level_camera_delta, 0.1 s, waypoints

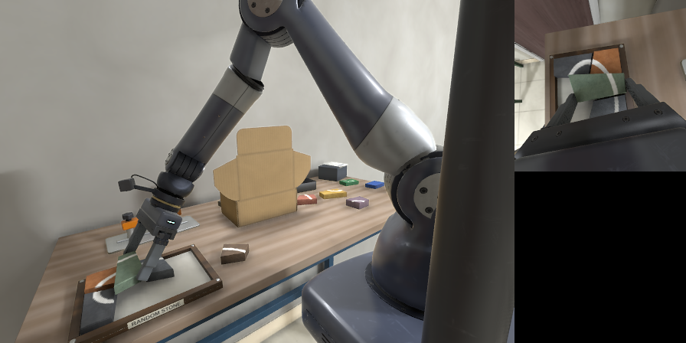R -263 270 433, -45 83 -33, -65 -6 76, 92. Base. Camera 322, -1 21 98, 100 5 0

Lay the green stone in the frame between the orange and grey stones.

R500509500500500500490 B500500500
